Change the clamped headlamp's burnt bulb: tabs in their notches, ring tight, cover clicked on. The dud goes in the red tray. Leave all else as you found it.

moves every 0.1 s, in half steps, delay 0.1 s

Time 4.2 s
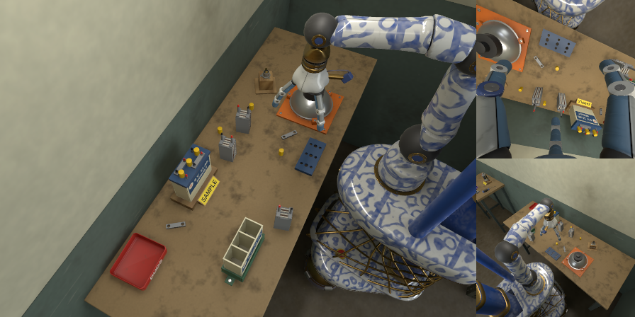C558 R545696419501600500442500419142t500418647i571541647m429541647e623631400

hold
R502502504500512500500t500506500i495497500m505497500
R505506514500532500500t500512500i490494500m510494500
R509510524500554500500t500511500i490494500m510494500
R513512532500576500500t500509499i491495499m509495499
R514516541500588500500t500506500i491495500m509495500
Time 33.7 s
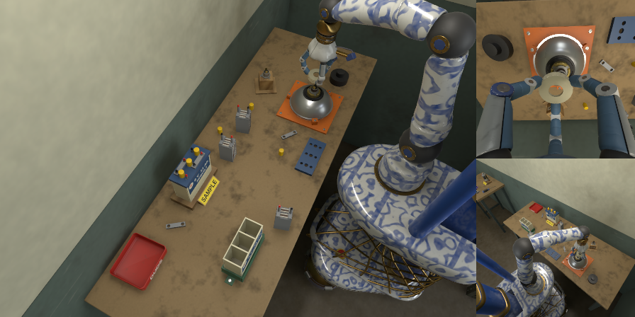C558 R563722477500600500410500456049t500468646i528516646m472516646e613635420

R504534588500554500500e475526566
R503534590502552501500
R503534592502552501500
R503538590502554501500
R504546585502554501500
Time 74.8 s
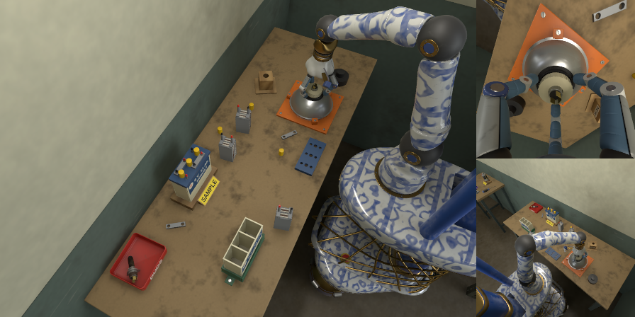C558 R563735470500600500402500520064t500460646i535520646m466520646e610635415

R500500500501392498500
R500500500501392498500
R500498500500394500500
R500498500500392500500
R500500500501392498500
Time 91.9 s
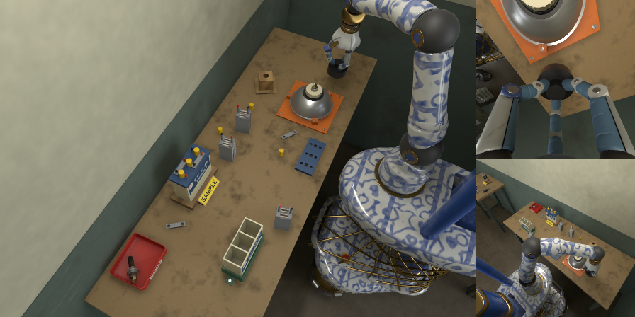C558 R583727492500600501487499599023t500481645i517510645m483510646e611636419

R441450438
R441452438
R442454441497502500500
R450470450
R461490458
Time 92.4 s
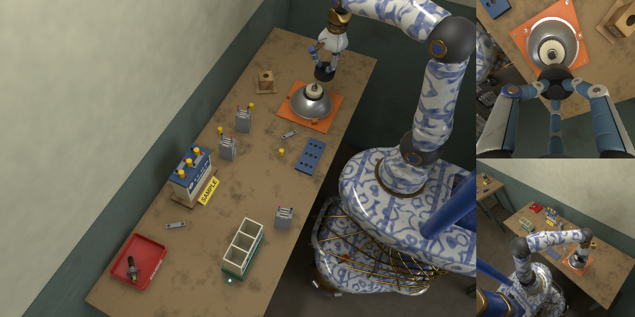C558 R567714475500600500488500599023t500481645i517510645m483510646e615633410

R475512474
R488526489
R495520496
hold
hold
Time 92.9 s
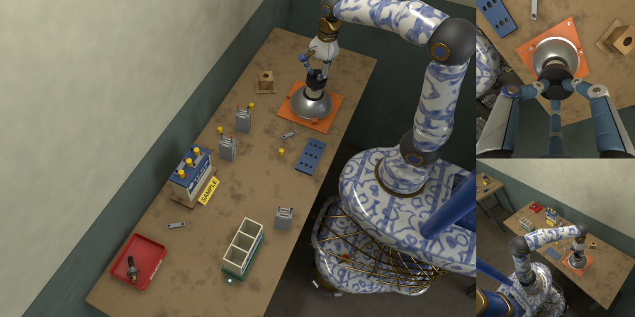C558 R563717470500600500488500599023t500481645i517510645m483510646e614633410

R502500501
hold
hold
R500520500
R502540501
R502546501
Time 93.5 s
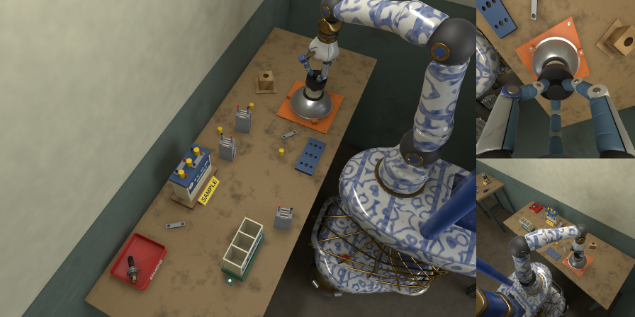C558 R563720470500600500488500599023t500481645i517510645m483510646e613634411

R502544501
R500534500
R500524500
R500518500
R500518500
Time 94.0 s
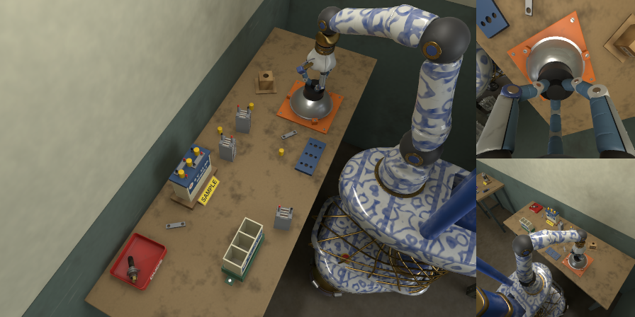C558 R563730470500600500488500599023t500481645i517510645m483510645e610634412

R502522501
R500526500
R502526501
hold
hold
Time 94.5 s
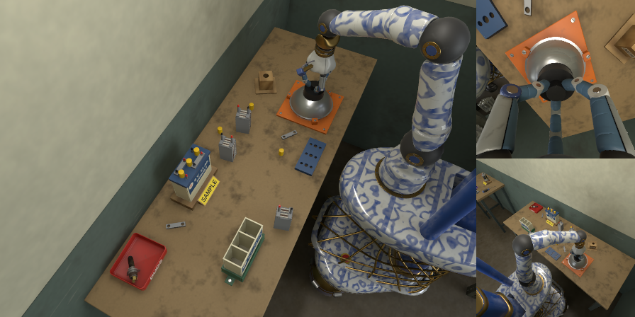C558 R563731470499600500488500599023t500481644i518510645m484510644e610634413

R502518501
R502510501
R502504501
R502498501
R502496501
R502496501
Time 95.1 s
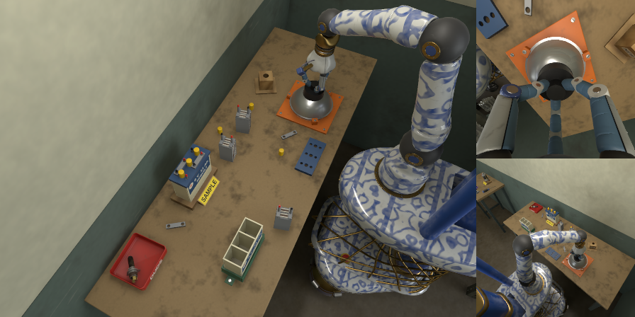C558 R563730470500600500488500599023t500481645i518509645m484509645e611635412

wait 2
R502498501t500510495i487493493m513493493
R502500501t500500499i499500500m501500500
Rt500499500i501500500m499500500
Rt500499500i501501500m499501500
R500500500t500499500i501501500m498501500
R500494500t500498500i501501500m498501500
R500474500t500490500i508505500m492505500
R500448500t500490501i508505500m491505501
